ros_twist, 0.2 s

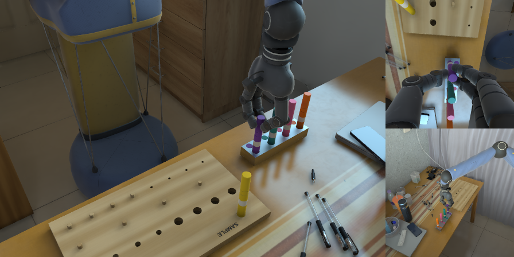R 874 56 130, -5 -1 -100, -100 -4 5, 3, tips 0 -13 174, 15 13 176, -15 12 176. Base. Camera 1369 -461 686, -65 42 -64, 54 84 0

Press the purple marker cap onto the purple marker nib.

twist: {linear: {x: 0.002, y: -0.001, z: 0.026}, angular: {x: 0.00, y: 0.00, z: 0.00}}
gripper: {position: 0.000}
thumb: {thumb_x: 0.000, thumb_y: -0.054, thumb_z: 0.030}
index: {index_x: 0.000, index_y: 0.050, index_z: 0.020}
middle: {middle_x: 0.000, middle_y: 0.045, middle_z: 0.020}
cmd_vel: {linear: {x: 0.000, y: 0.000}, angular: {z: 0.00}}
